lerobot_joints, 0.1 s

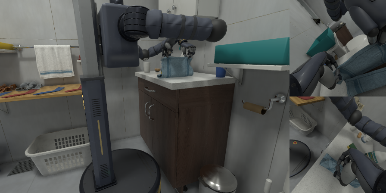R joints 83 22 -70 115 89 -83 5, 378 27 993, -1 -20 -98, 5 98 -20, 0, tips 18 39 106, 19 54 107, 6 45 63, -10 43 56, -22 42 51. L joints 66 24 -49 83 96 -80 -42, 549 13 983, -1 -21 -98, 4 98 -21, 0, tips 18 -40 106, 19 -55 107, 6 -45 62, -10 -43 56, -22 -42 51. Torso joints 638. Base. Camera -173 -810 1000, 40 88 -26, 91 -42 -3
{"right_j1.pos": 82.8, "right_j2.pos": 21.9, "right_j3.pos": -70.0, "right_j4.pos": 115.0, "right_j5.pos": 89.3, "right_j6.pos": -83.1, "right_j7.pos": 4.7, "right_grip.pos": 0, "right_thumb_x.pos": 17.9, "right_thumb_y.pos": 39.0, "right_thumb_z.pos": 105.7, "right_index_x.pos": 19.0, "right_index_y.pos": 53.9, "right_index_z.pos": 106.8, "right_middle_x.pos": 6.4, "right_middle_y.pos": 45.0, "right_middle_z.pos": 62.5, "right_ring_x.pos": -10.1, "right_ring_y.pos": 42.7, "right_ring_z.pos": 55.7, "right_little_x.pos": -21.9, "right_little_y.pos": 42.0, "right_little_z.pos": 50.9, "left_j1.pos": 66.3, "left_j2.pos": 23.7, "left_j3.pos": -49.1, "left_j4.pos": 83.4, "left_j5.pos": 96.3, "left_j6.pos": -79.6, "left_j7.pos": -42.2, "left_grip.pos": 0, "left_thumb_x.pos": 17.9, "left_thumb_y.pos": -39.5, "left_thumb_z.pos": 105.6, "left_index_x.pos": 18.7, "left_index_y.pos": -55.4, "left_index_z.pos": 107.3, "left_middle_x.pos": 6.4, "left_middle_y.pos": -45.2, "left_middle_z.pos": 62.5, "left_ring_x.pos": -9.9, "left_ring_y.pos": -42.6, "left_ring_z.pos": 55.8, "left_little_x.pos": -21.8, "left_little_y.pos": -42.0, "left_little_z.pos": 50.9, "t1.pos": 638.1, "forward.pos": 0.0, "left.pos": 0.0, "turn_left.pos": 0.0}

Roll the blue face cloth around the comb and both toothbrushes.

{"right_j1.pos": 84.5, "right_j2.pos": 18.4, "right_j3.pos": -72.2, "right_j4.pos": 112.1, "right_j5.pos": 89.0, "right_j6.pos": -83.4, "right_j7.pos": 5.7, "right_grip.pos": 0, "right_thumb_x.pos": 18.9, "right_thumb_y.pos": 45.7, "right_thumb_z.pos": 102.3, "right_index_x.pos": 20.1, "right_index_y.pos": 48.0, "right_index_z.pos": 103.7, "right_middle_x.pos": 6.4, "right_middle_y.pos": 44.8, "right_middle_z.pos": 62.7, "right_ring_x.pos": -10.6, "right_ring_y.pos": 42.4, "right_ring_z.pos": 56.0, "right_little_x.pos": -21.5, "right_little_y.pos": 42.0, "right_little_z.pos": 51.0, "left_j1.pos": 64.9, "left_j2.pos": 25.4, "left_j3.pos": -47.5, "left_j4.pos": 83.1, "left_j5.pos": 98.3, "left_j6.pos": -79.9, "left_j7.pos": -45.1, "left_grip.pos": 0, "left_thumb_x.pos": 18.8, "left_thumb_y.pos": -45.9, "left_thumb_z.pos": 102.5, "left_index_x.pos": 19.7, "left_index_y.pos": -49.0, "left_index_z.pos": 103.8, "left_middle_x.pos": 6.4, "left_middle_y.pos": -44.6, "left_middle_z.pos": 62.7, "left_ring_x.pos": -10.0, "left_ring_y.pos": -42.8, "left_ring_z.pos": 55.5, "left_little_x.pos": -21.3, "left_little_y.pos": -41.7, "left_little_z.pos": 51.4, "t1.pos": 636.5, "forward.pos": 0.1, "left.pos": 0.0, "turn_left.pos": 0.0}
